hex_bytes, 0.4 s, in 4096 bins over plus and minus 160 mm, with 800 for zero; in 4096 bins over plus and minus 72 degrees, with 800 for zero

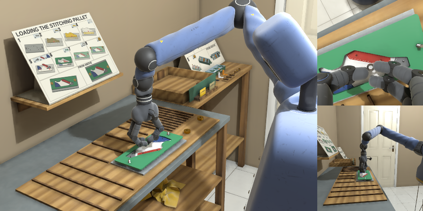R -73 764 1417, 0 100 0, -87 0 -49, 4, tips 0 -15 159, 15 15 161, -15 9 159. Base. Camera 826, -1 39 92, 100 3 0

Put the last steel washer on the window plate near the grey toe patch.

95EBF2810806801611FFF800800800800800800800800800800800800
